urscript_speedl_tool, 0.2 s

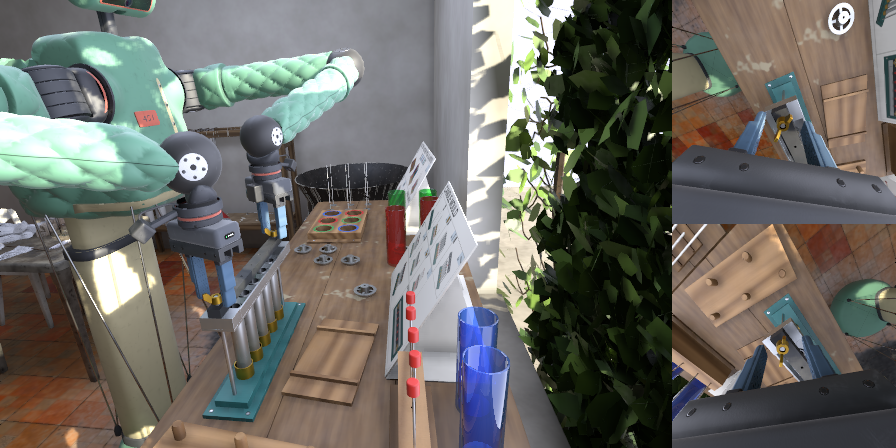R -213 294 561, 0 100 0, -85 0 53, 50. L -163 294 848, 0 100 0, 71 0 -70, 50. Camera 510, -2 32 95, 100 7 0

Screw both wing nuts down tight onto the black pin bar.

speedl(in_tool([0.008, 0.052, -0.040, 0.00, 0.00, 0.00]), a=5) # right
rq_move(140) # right
speedl(in_tool([0.009, 0.054, -0.048, 0.00, 0.00, 0.00]), a=5) # left
rq_move(139) # left
